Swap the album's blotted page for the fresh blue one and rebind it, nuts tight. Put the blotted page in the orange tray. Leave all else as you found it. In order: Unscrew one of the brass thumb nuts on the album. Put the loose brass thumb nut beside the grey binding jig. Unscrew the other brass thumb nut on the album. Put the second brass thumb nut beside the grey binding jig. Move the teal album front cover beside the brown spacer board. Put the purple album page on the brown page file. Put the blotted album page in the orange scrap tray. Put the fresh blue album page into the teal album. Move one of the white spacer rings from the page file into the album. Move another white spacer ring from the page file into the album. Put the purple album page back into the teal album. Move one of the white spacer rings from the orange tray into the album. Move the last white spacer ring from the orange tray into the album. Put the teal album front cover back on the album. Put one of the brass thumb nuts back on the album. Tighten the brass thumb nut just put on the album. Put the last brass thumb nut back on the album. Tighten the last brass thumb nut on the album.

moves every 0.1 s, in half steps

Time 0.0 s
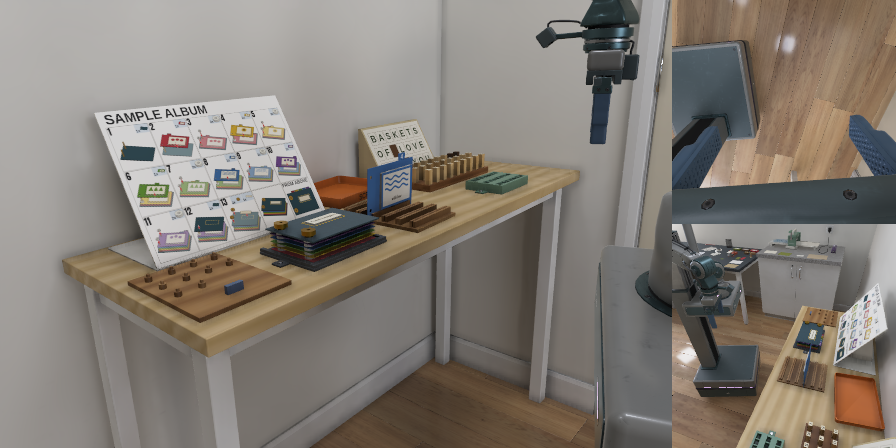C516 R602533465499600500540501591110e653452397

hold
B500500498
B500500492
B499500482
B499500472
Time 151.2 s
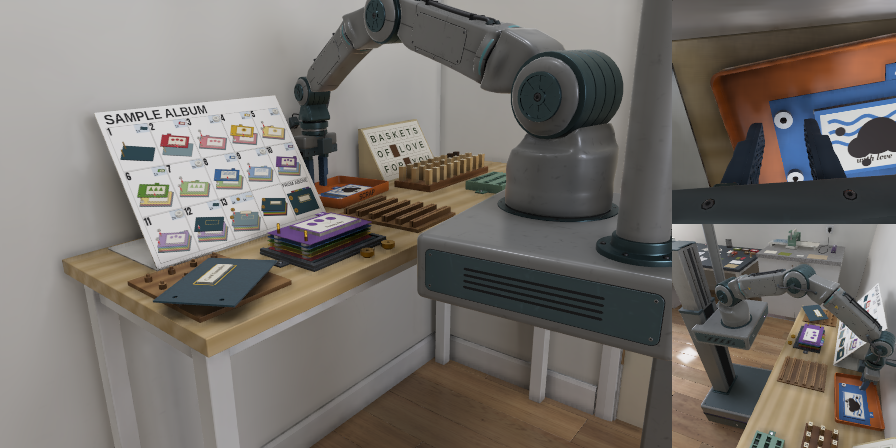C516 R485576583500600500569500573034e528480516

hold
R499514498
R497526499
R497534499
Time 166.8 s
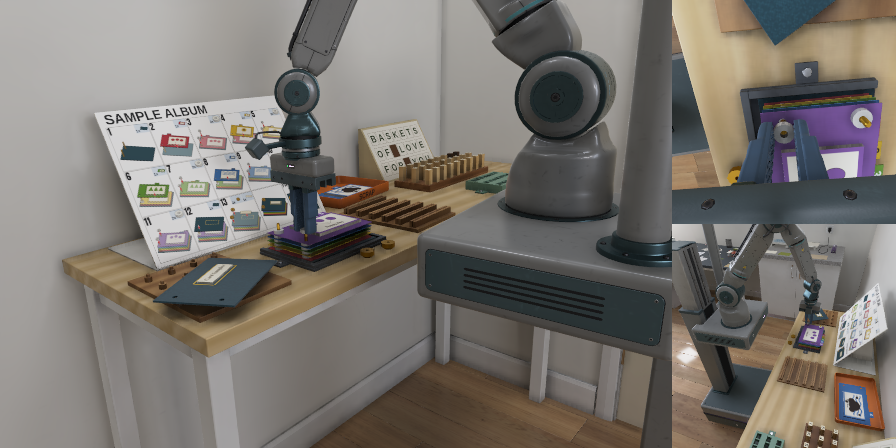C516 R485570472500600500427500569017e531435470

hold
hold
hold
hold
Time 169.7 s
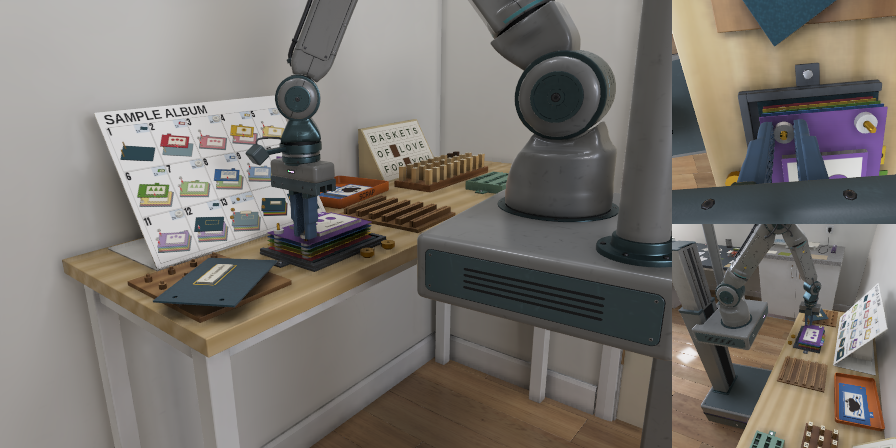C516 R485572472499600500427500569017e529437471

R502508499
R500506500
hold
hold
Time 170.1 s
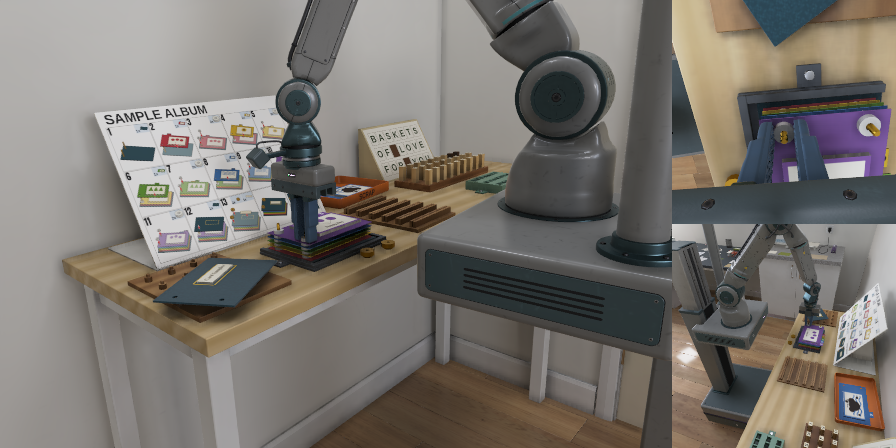C516 R485573472500600500427500569017e528437471

hold
R500500500500500500518
hold
hold
hold
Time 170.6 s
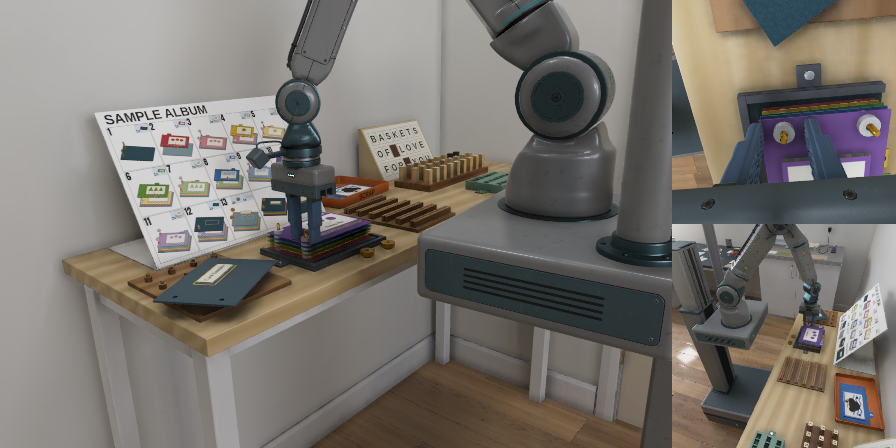C516 R485573472500600500427500569035e528437471

R500490500
R500476500
R498460497505500504500
R492448489512500511500
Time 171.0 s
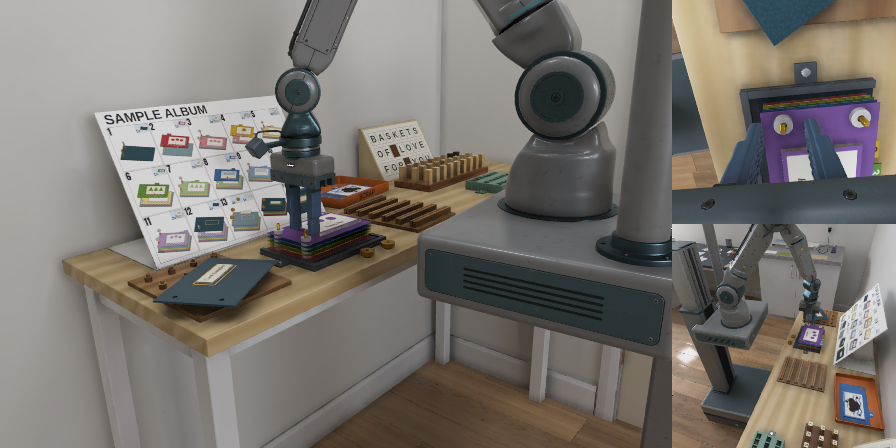C516 R485568472498600502427497569035e531435469

R486452480520502518480
R485468474522502521500
R481484472520500522500e507484427
R479490470520500522500e502490426
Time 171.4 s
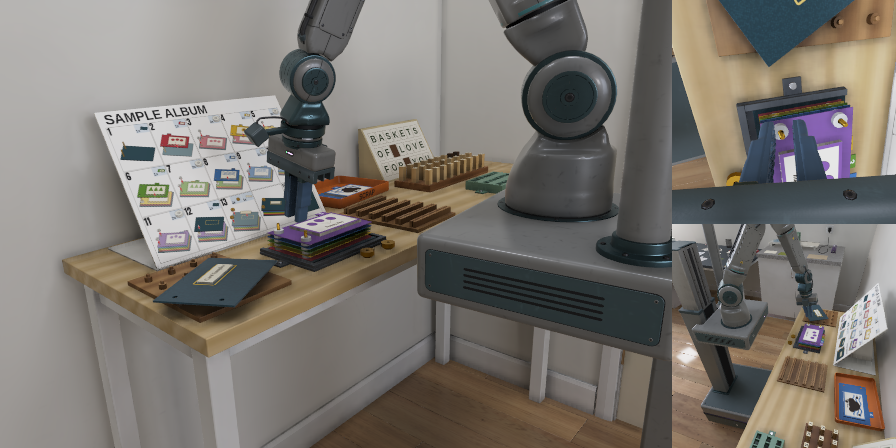C516 R481562467483597516430477567015e536429454

R481490472520500522500e499494415
R482490471519502521500e498498402
R482492471518502519500e499504396
R483494473518500519500e498510392
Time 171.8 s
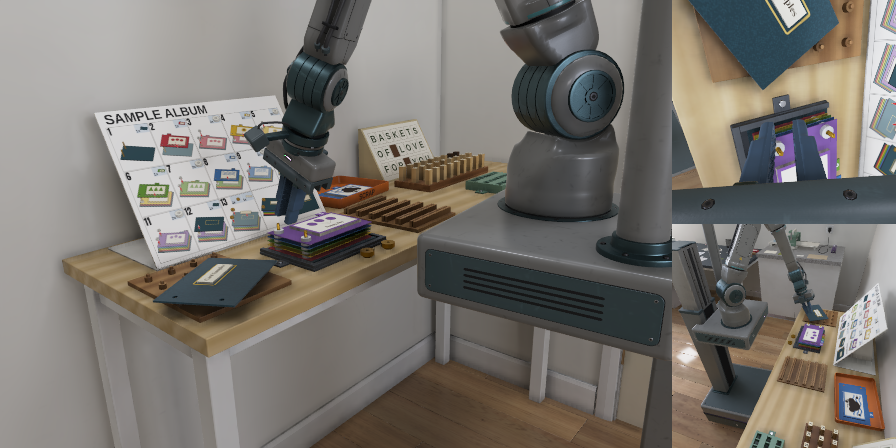C516 R478560461471591529434459563015e535428436

R483492473518500519500e502514401
R482490471516500520500e504512424
R482492471516500520500e500510458
R478492457525500529500
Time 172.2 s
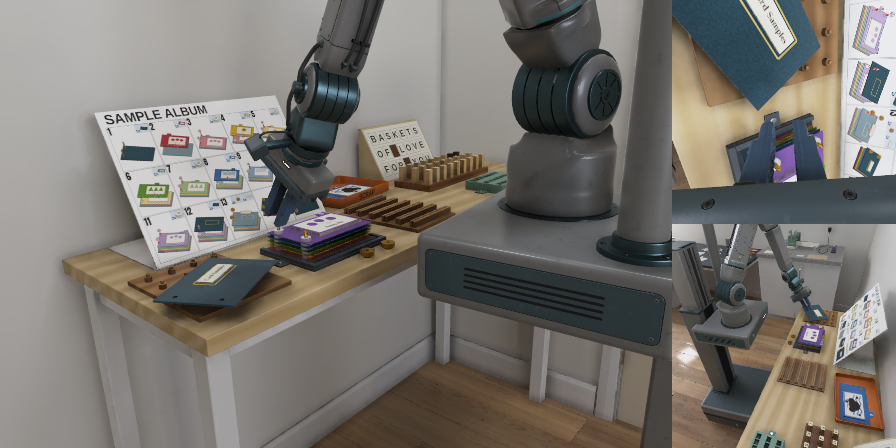C516 R475559456460583540440444557015e536431421

R470488436540502543500
R471492413549500553500
R483500405553498558500e473604336
R494508407554498557500e487634317
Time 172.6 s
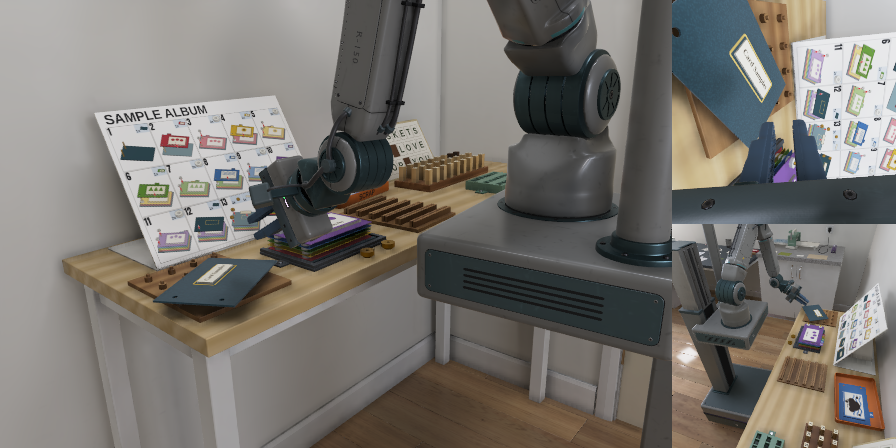C516 R470558440436546562467411531015e530443400

R499508408553498556500e503652325
R504508422546498546500e511636368
R504506443534498535500
R503504469519500521500
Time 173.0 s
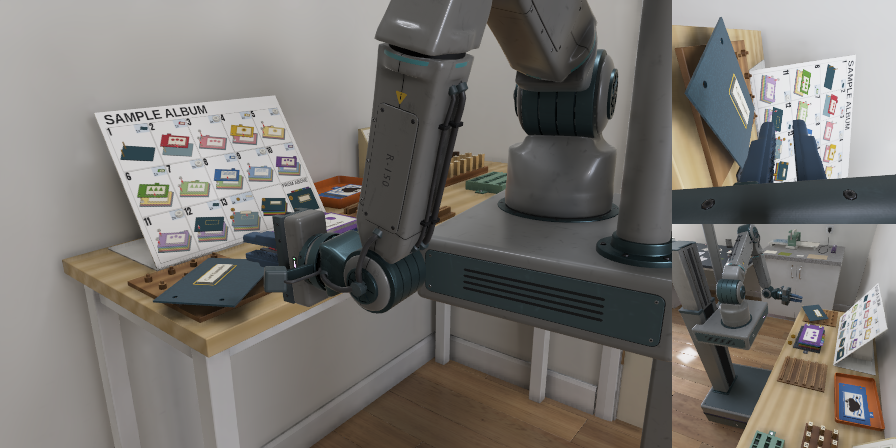C516 R470559426427506568495400503015e532469373

R501502487508500509500
R500500500
hold
hold
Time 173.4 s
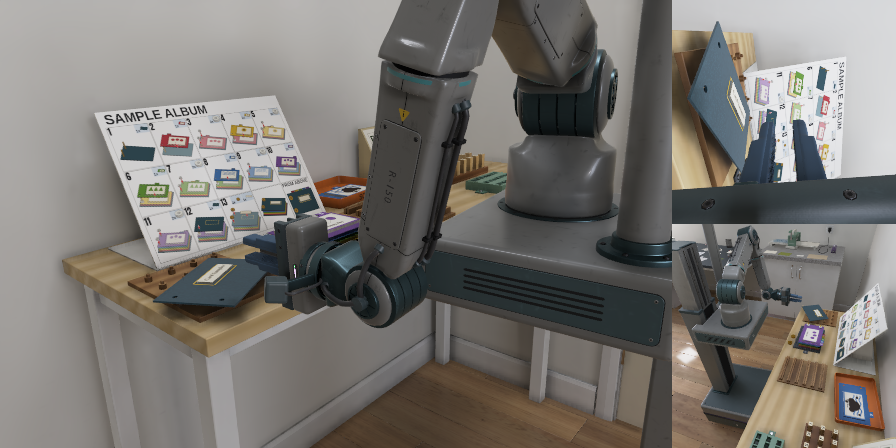C516 R470559425427503569496400501015e532472370

R503514498
R507532495
R510558490
R514576488
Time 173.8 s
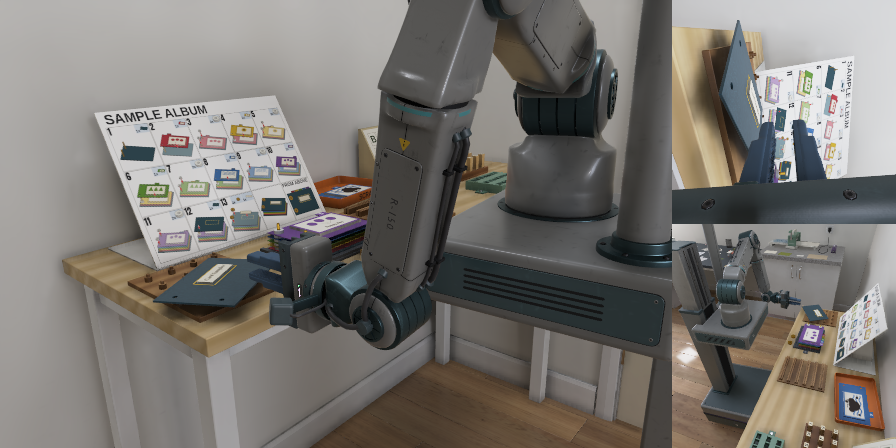C516 R471567424427503569496400501015e531478368

R513574491
R505556497
R490532510
R477514523
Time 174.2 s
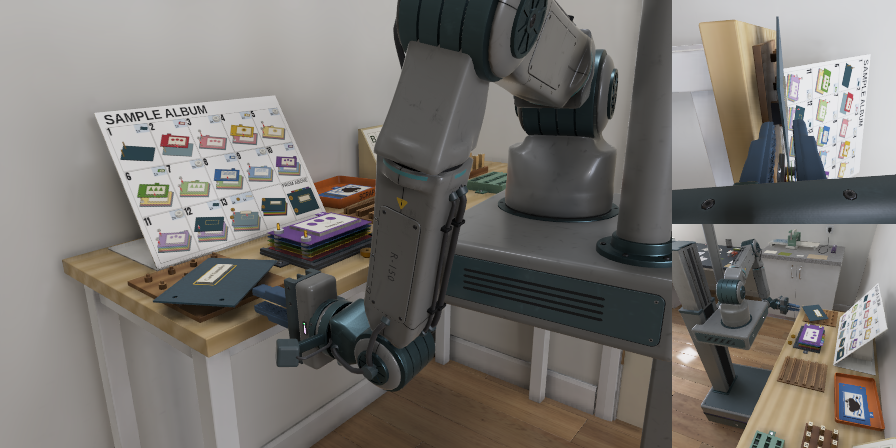C516 R471577424427503569497400500015e529490365

R468502532
R467500533
R469500529
R474500523
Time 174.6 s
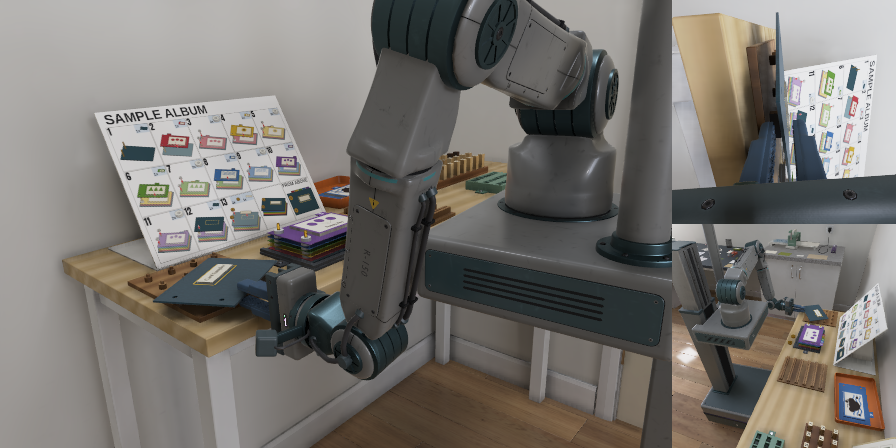C516 R465577430427503569496400501015e524491368

R486500512
hold
hold
R500498500500500500485
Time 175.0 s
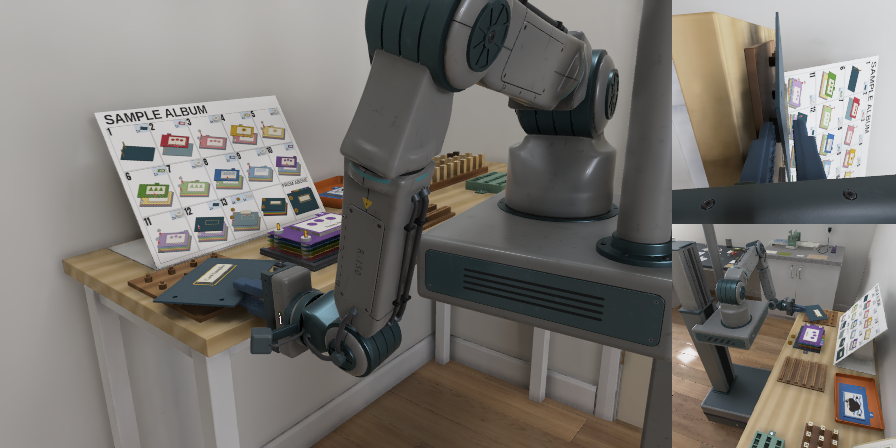C516 R464577431427503569496400501015e523491369

hold
hold
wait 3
R501488502
R501476502
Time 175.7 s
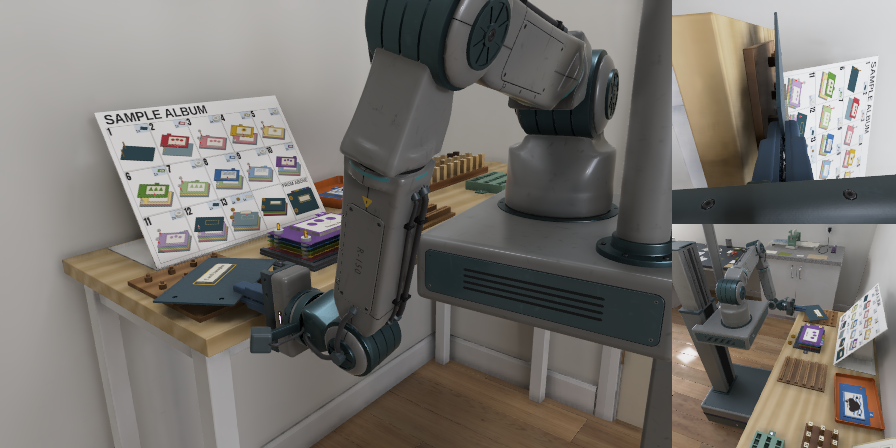C516 R464576431427503569496400501002e523491369

R506458508500502500500
R511446519500506500500
R524440542500512500500
R538446561499520498500e505446521
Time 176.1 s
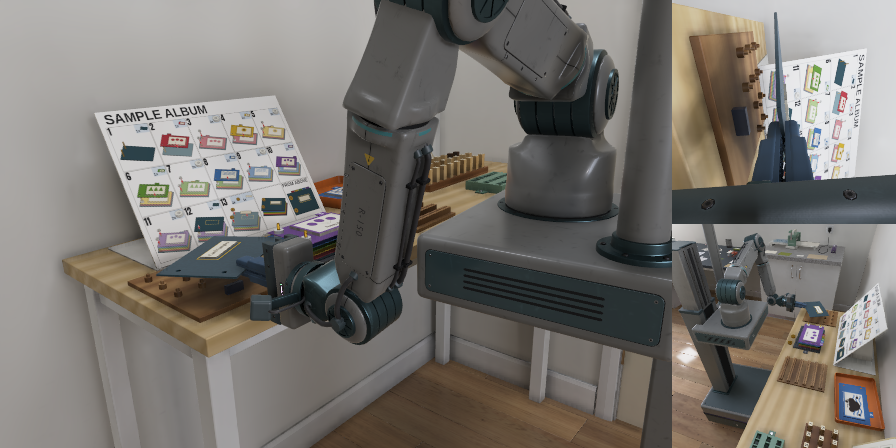C516 R466567435430504571496400501002e524481372

R551462584499526498500
R560476597501530497500
R568492609499534496500
R570498612499536496500
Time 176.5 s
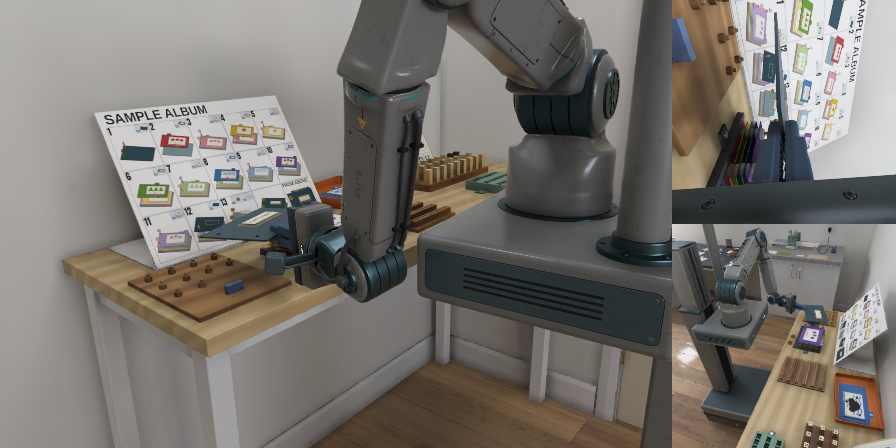C516 R478561454446506584494400503002e521475377

R569502610498534497500
R564506599498532497500
R553510580498526497500e468514527
R538514559499518496500
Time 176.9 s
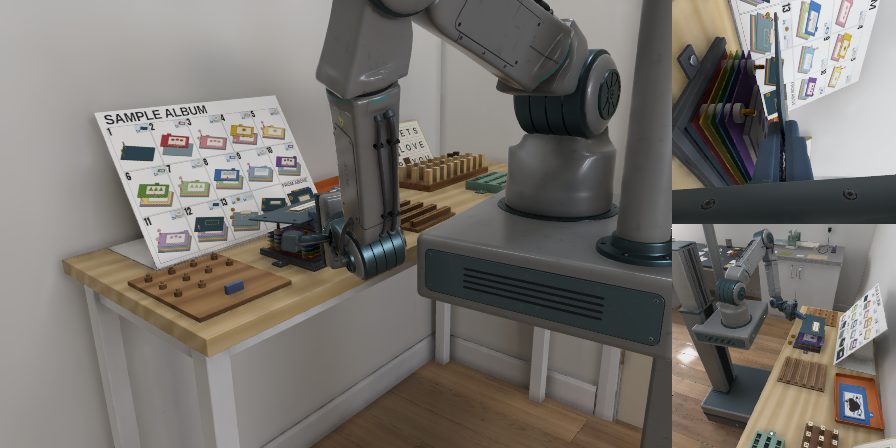C516 R491562473466508594493400506002e513476384

R521518534501510497500
R510518515500506500500
R502512503
hold
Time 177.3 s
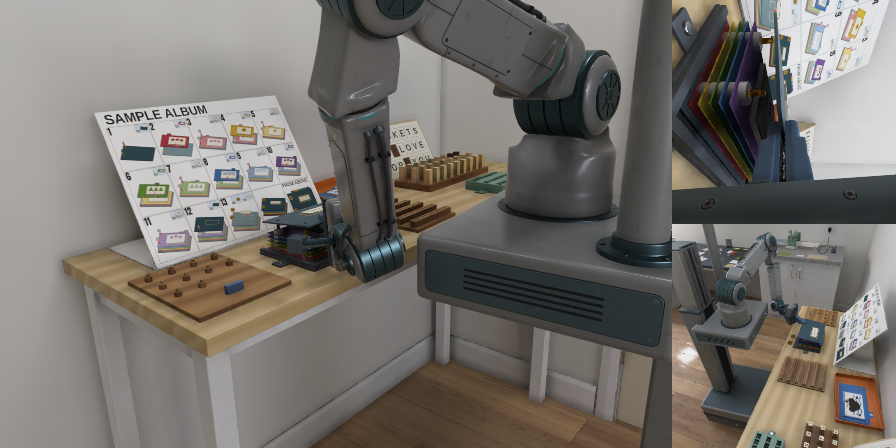C516 R494565478471508595492401506002e510480386

R500500500
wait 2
R500504500
R500508500
R500510500
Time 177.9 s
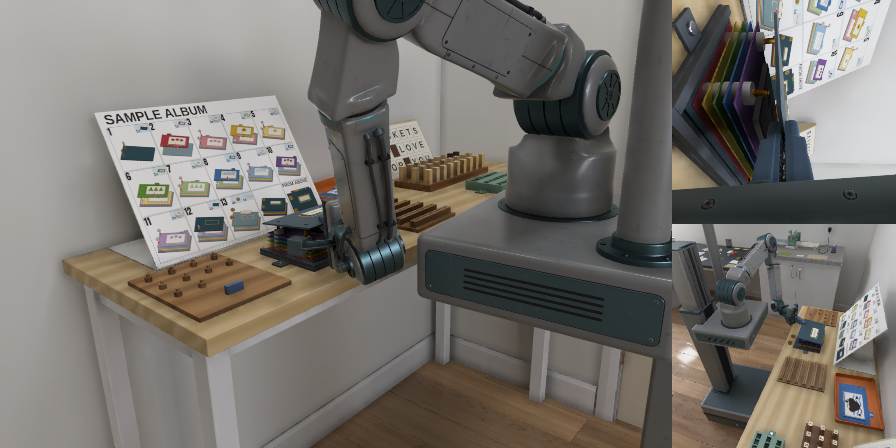C516 R494566478470508595492400506002e510481385

R500508500
hold
hold
hold
R500502500
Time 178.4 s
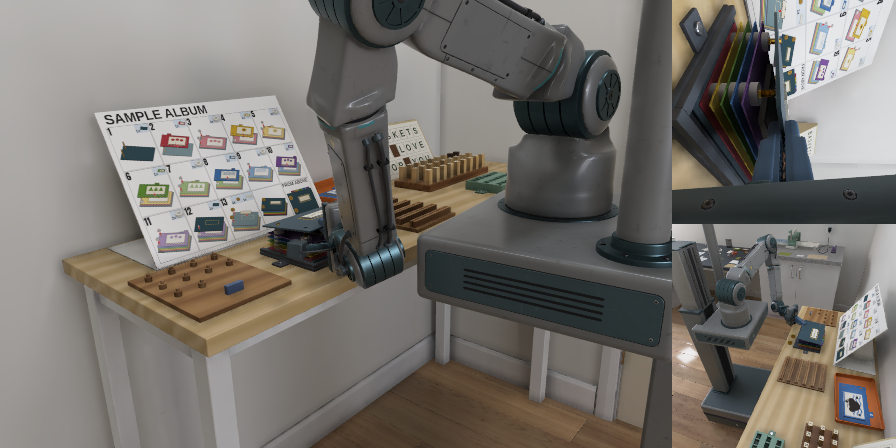C516 R494567478470509595492401507002e510482385

R500506500
R500508500
R500506500
hold
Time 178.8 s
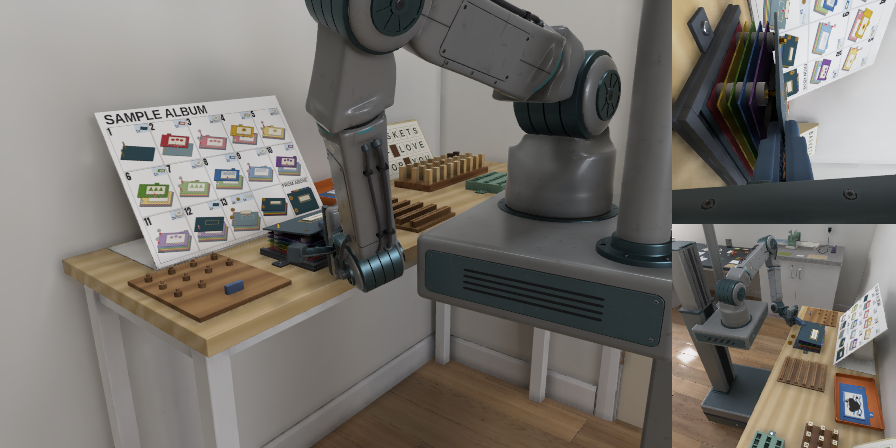C516 R494568478470508595492401506002e509483385

hold
R500500500
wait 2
R500502500
R500504500
hold
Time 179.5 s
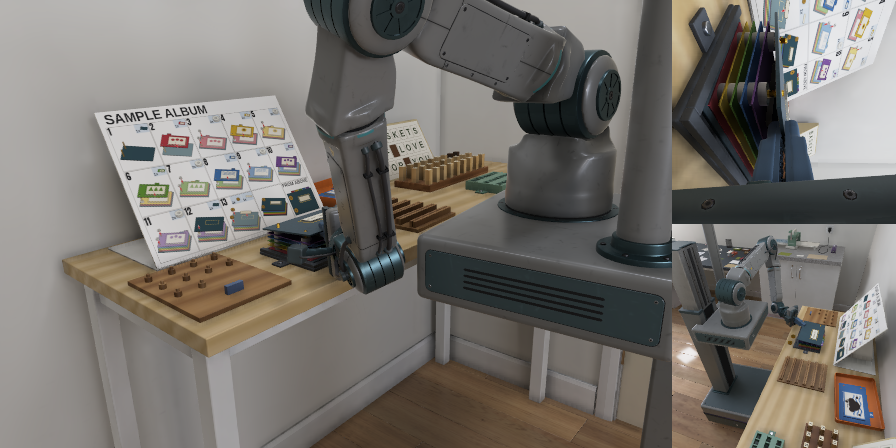C516 R494569478470508595493400506002e509484385

R500502500499500498511
R500498500497500495500
R500496500495500493500
R505496497
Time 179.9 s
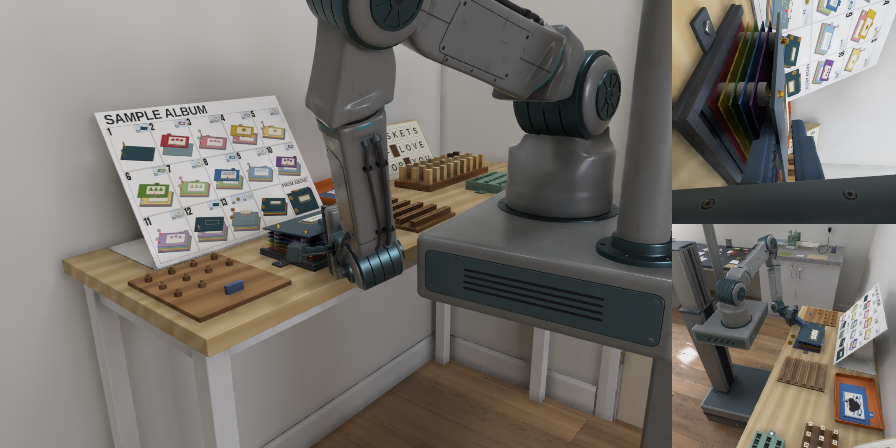C516 R494568478471511595490401508013e509482386

R511498492
R514498488
R514498488500500500510
R509500492
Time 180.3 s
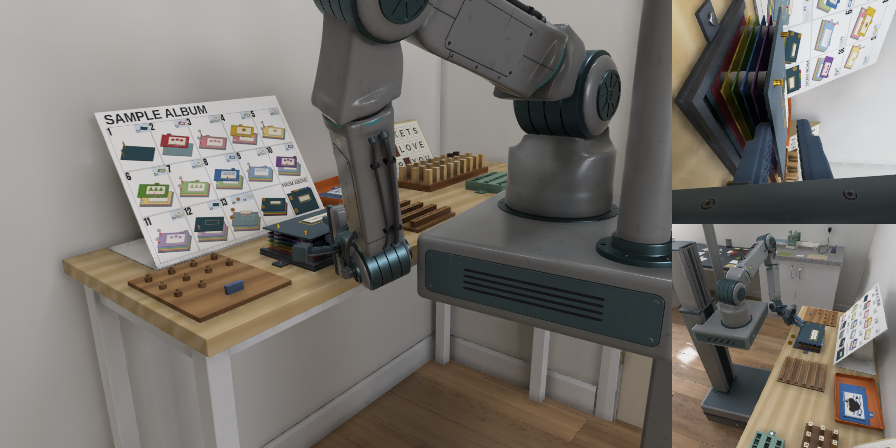C516 R496568475471511595490401508023e511481385

hold
hold
R500500500500500500510
hold
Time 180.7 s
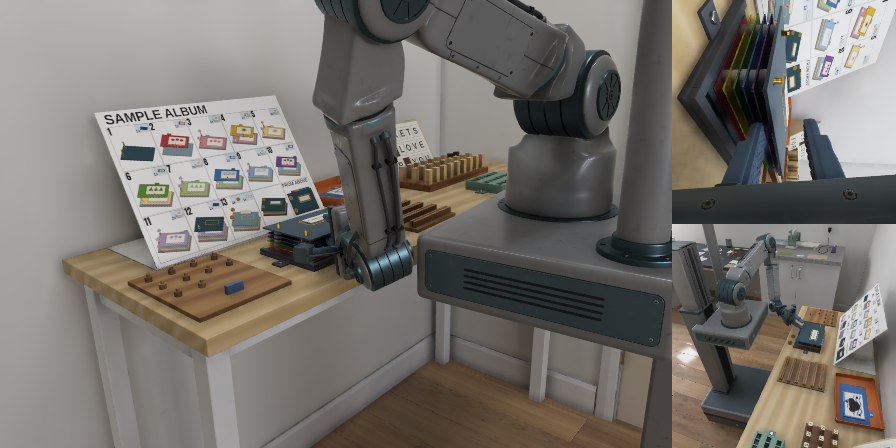C516 R497568475471511595490401508033e511481384

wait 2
R499500488
R498498472
R495490462
R494480463494500499500
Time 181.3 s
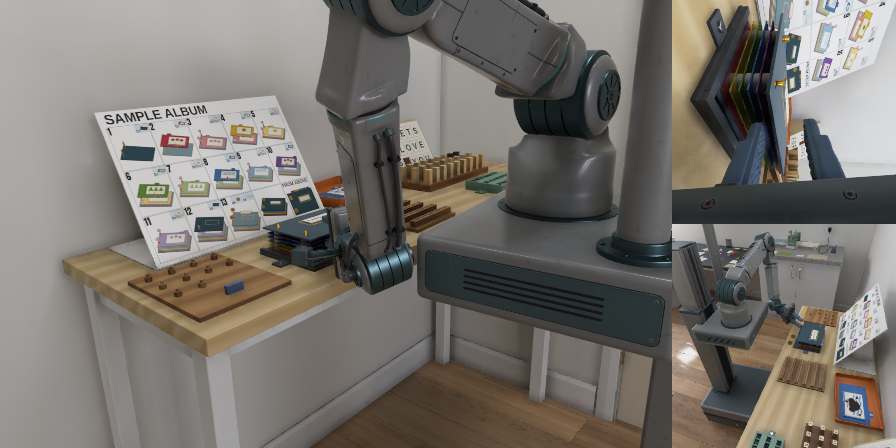C516 R496568471471511595490401508033e513479383

R491472477481500496500
R487468495464500493500
R482466513447500490500
R480470521434500485474
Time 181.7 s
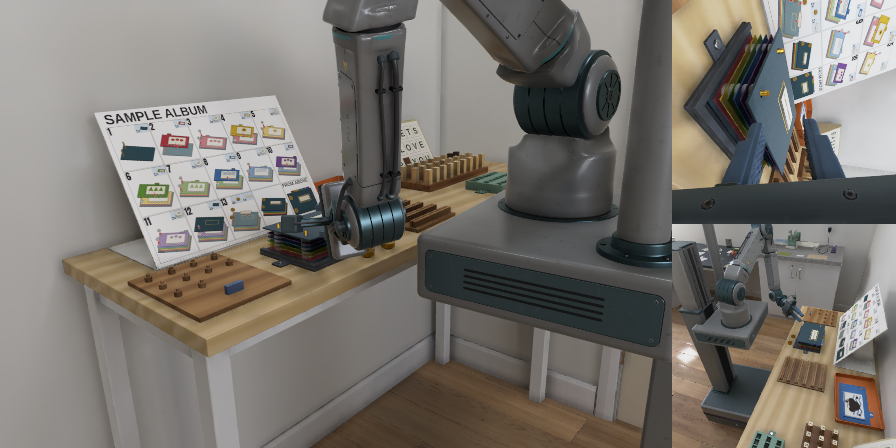C516 R493562468472533590486406530033e519457395

R477478526429494479500
R473488528433484474500
R474498525443478474500
R477504523453476474500
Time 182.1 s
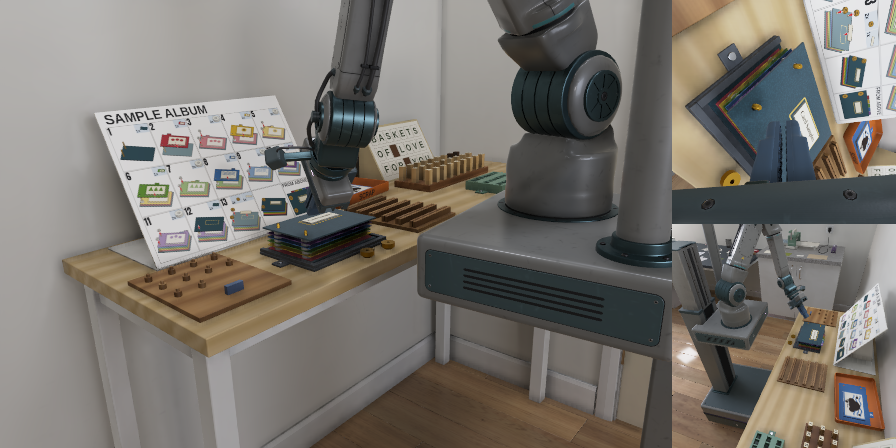C516 R489560473475574562468433567004e531433423

R480508521458476475500
R484508519465478478500e511482572
R488506514471482483500e507488580
R489506512475484486500e507492590
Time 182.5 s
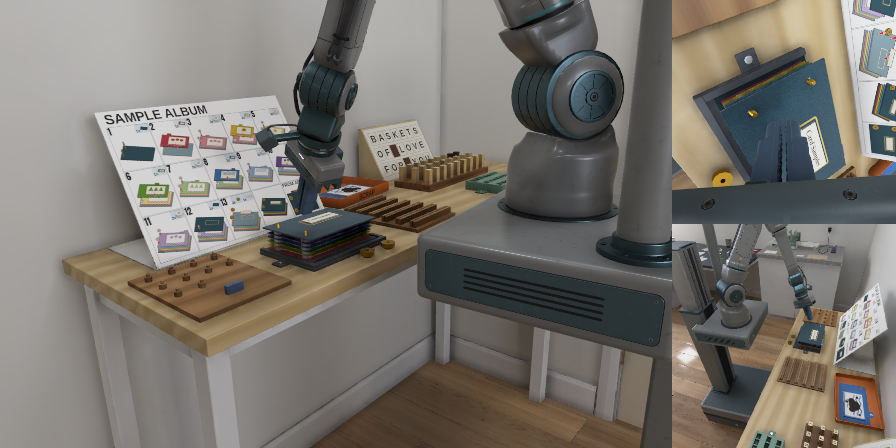C516 R485561476479590537450457575004e534429438

R489506512475484486500e508496599
R491506511476484483500e509502601
R490510514474482479500e505512606
R487518519470480475500e493528612
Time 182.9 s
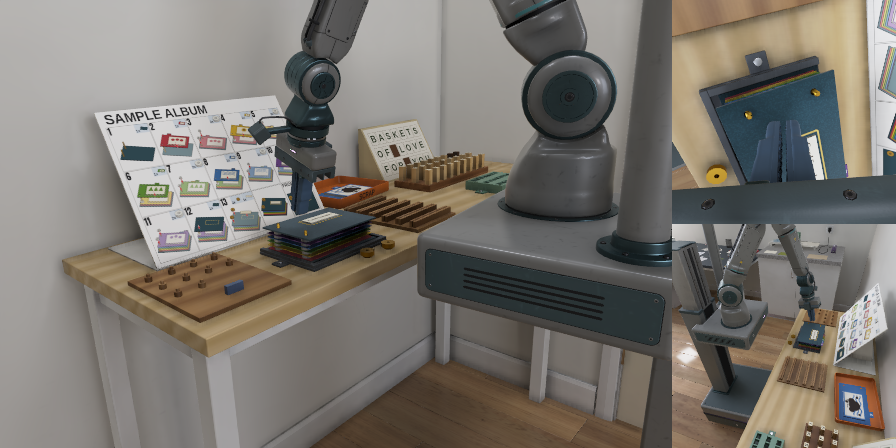C516 R482562478486597520438476575004e535430458

R483526524466478472500e482542615
R484528519472482478500
R491524511484490487500
R498516504494496495500
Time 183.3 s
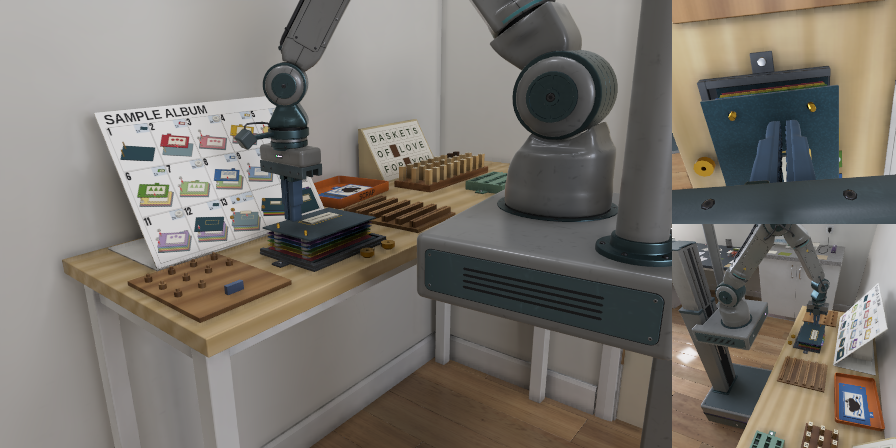C516 R479567482499600501428499569004e531437476

hold
hold
hold
R505506494
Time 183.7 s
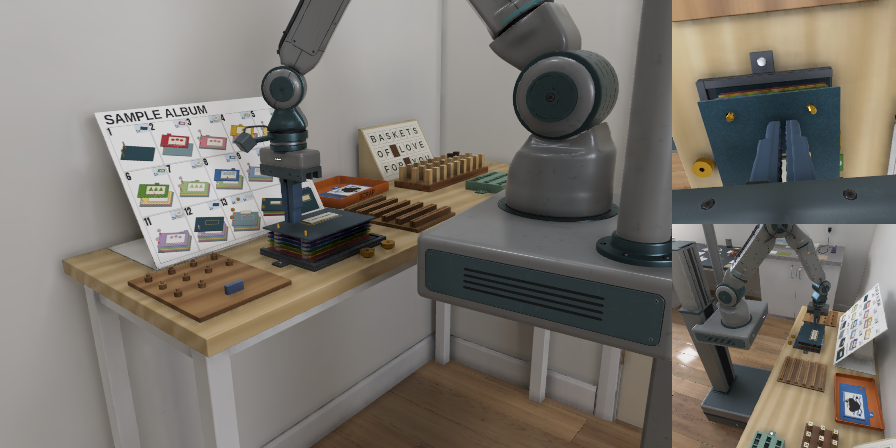C516 R479568482500600500428500569004e531438477

R509512492
R507512493
R502510496
hold
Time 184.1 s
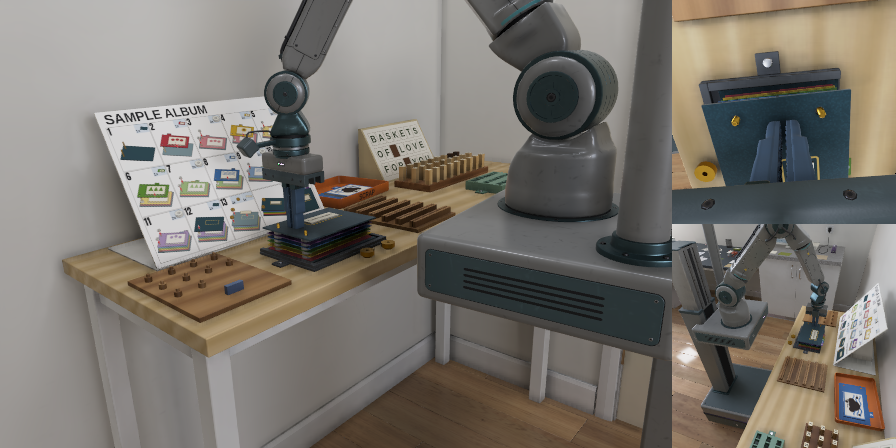C516 R480570481500600500428500569004e530439477

hold
hold
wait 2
R500502500
hold
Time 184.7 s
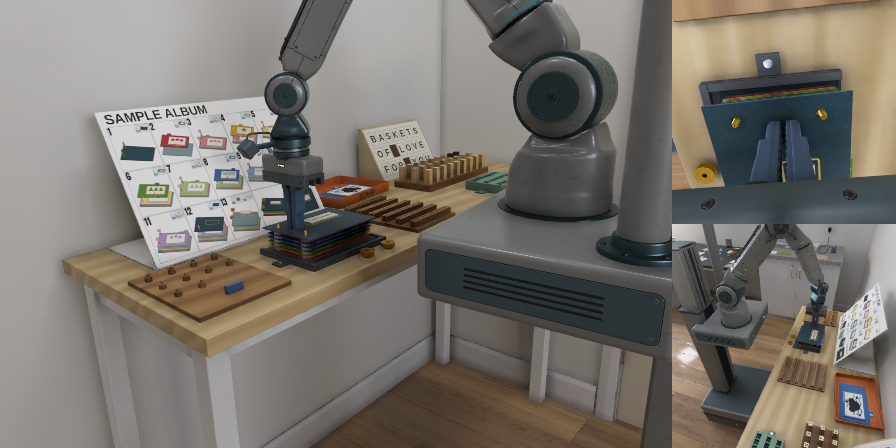C516 R480571481500600500428500569004e530439477

R500504500
hold
hold
R499502503
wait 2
R501502502
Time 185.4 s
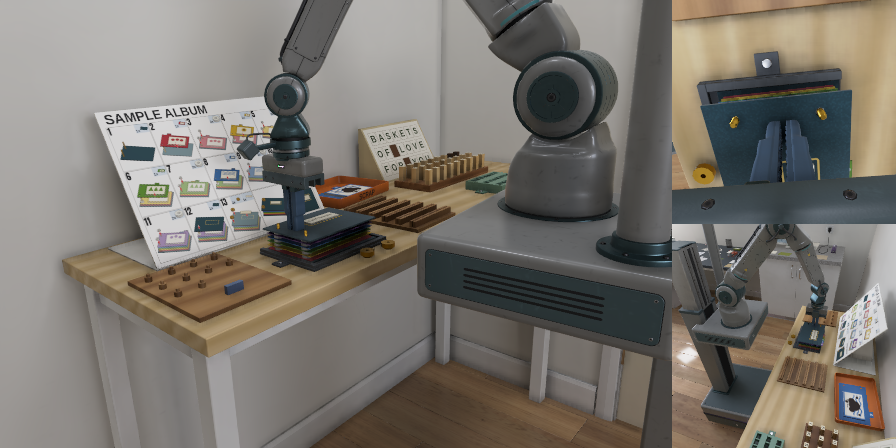C516 R480571481500600500428500569004e529439477

hold
R501502502
hold
R501502502
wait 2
R500490500
R504480499499496498500
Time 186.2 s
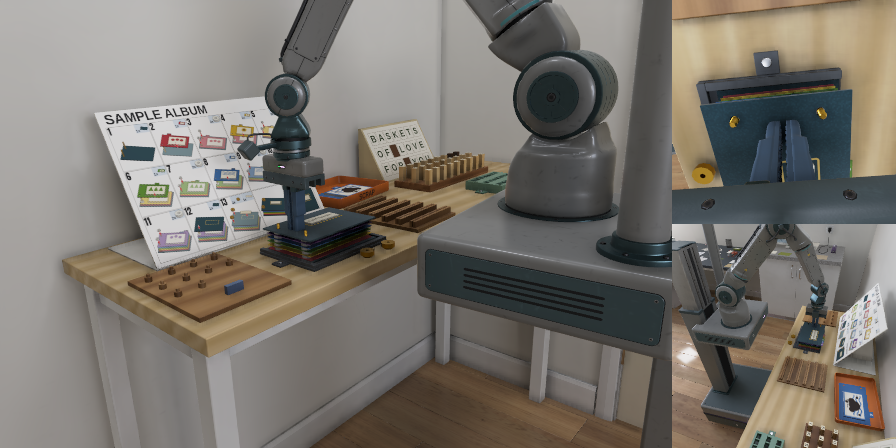C516 R480571481500600500428500569004e530439477

R513474498499482498500
R527474496500464500540
R545480495500440500500
R559486493500418500500
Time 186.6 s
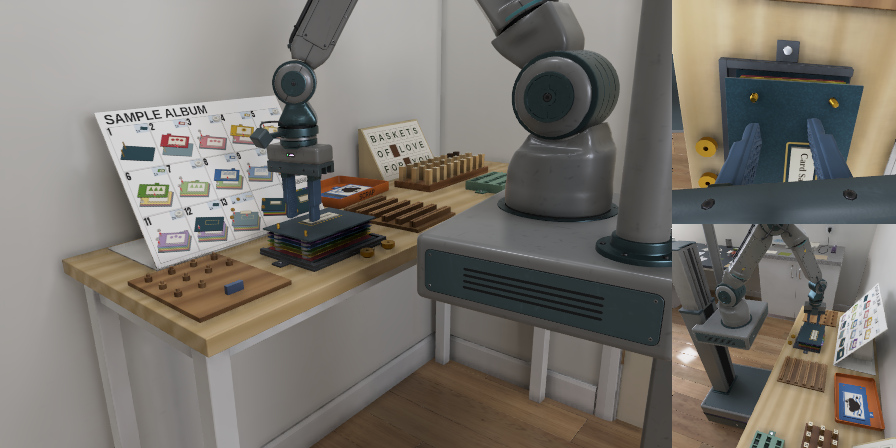C516 R485566481500600500414500550044e536435477

R570494493502402499500
R576498491502394499500
R580500488499392498500
R578502490499394498500
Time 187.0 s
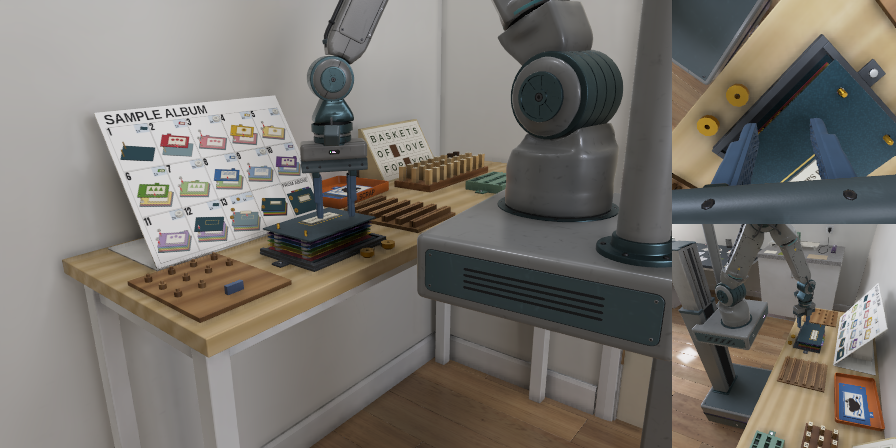C516 R500565478500600500402500481044e547431480

R563508493499406498500
R549518493501422497500
R531532496499446498500
R518544497500466500500
